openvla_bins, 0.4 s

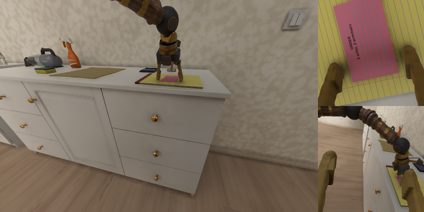R 237 -192 112, -94 -9 33, 34 -41 85, 100. L 49 -135 494, 11 61 78, 96 12 -24, 92. Camera 143, 0 -88 -48

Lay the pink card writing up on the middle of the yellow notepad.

128 128 128 128 128 128 255 126 108 111 128 128 128 235
